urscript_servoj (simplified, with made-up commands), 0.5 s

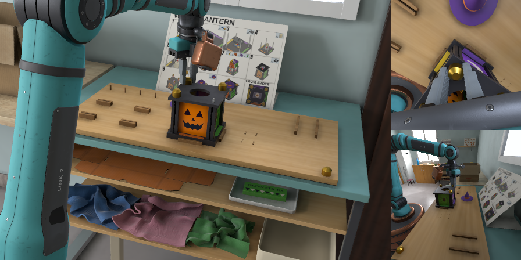R joints 4 11 92 0 78 125, 762 -45 157, 0 -1 -100, 79 -62 0, 24. Camera -422 -457 607, 86 27 -44, 33 -94 7
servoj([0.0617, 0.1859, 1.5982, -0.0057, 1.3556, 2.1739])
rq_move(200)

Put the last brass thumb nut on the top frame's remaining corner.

servoj([0.0620, 0.1859, 1.5976, -0.0055, 1.3573, 2.1823])
rq_move(177)
